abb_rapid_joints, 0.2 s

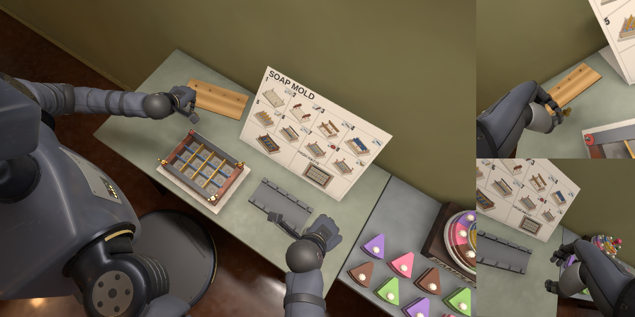R joints 99 87 -124 124 -138 44 -121, 440 -372 198, -1 0 -100, 100 -1 -1, 36, tips 15 21 125, 24 72 126, 6 72 126, -10 40 66, -21 39 59. L joints 15 34 -46 121 -5 -94 73, 455 189 123, 7 4 -100, -91 -41 -8, 0, tips 15 -37 124, 17 -51 125, 6 -45 63, -10 -41 57, -22 -42 51. Torso joints 878. Base. Camera 200 -334 1054, 25 28 -93, 75 -66 1
T_ROB_R: MoveAbsJ [98.7,87.3,-124.5,124.2,-138.0,44.1,-121.0], vmax, fine, tool0;
T_ROB_R: g_MoveTo 35.8;
T_ROB_R: Set_thumb [14.8,21.4,124.8];
T_ROB_R: Set_index [24.3,72.3,125.5];
T_ROB_R: Set_middle [6.3,72.2,125.8];
T_ROB_R: Set_ring [-9.9,40.2,65.8];
T_ROB_R: Set_little [-21.0,38.7,59.4];
T_ROB_L: MoveAbsJ [15.3,34.1,-45.9,121.3,-5.1,-93.9,73.1], vmax, fine, tool0;
T_ROB_L: g_MoveTo 0.0;
T_ROB_L: Set_thumb [15.1,-37.1,123.8];
T_ROB_L: Set_index [17.3,-51.0,125.1];
T_ROB_L: Set_middle [6.1,-45.0,62.7];
T_ROB_L: Set_ring [-9.8,-41.5,56.6];
T_ROB_L: Set_little [-21.9,-41.6,51.3];
Set_torso [877.8];
Set_base [0.0,0.0,0.0];

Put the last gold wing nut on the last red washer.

T_ROB_R: MoveAbsJ [98.7,87.3,-124.5,124.1,-138.1,44.1,-120.9], vmax, fine, tool0;
T_ROB_R: Set_thumb [15.0,21.5,124.8];
T_ROB_R: Set_middle [6.3,72.3,125.8];
T_ROB_R: Set_ring [-10.0,40.3,65.8];
T_ROB_R: Set_little [-21.4,39.0,58.7];
T_ROB_L: MoveAbsJ [14.0,32.8,-49.5,126.1,-7.9,-98.4,74.0], vmax, fine, tool0;
T_ROB_L: Set_thumb [16.8,-47.3,120.5];
T_ROB_L: Set_index [18.7,-40.8,120.8];
T_ROB_L: Set_middle [6.1,-44.5,62.9];
T_ROB_L: Set_ring [-9.8,-42.3,55.8];
T_ROB_L: Set_little [-21.6,-41.7,51.3];
Set_base [0.2,0.0,0.0];
